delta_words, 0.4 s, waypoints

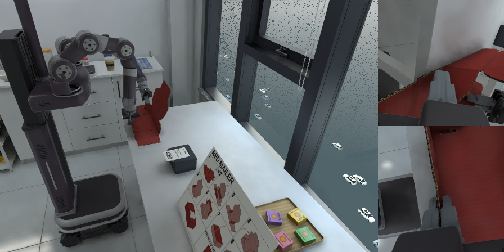R -345 793 1322, -14 87 48, 95 -2 31, 7. L -272 809 1546, 28 57 -77, 20 -82 -54, 0. Base. Camera 838, 0 53 85, 100 -1 0

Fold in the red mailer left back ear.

R right 0 tipaway 0 close 7 L left 19 up 6 near 59 tipaway 0
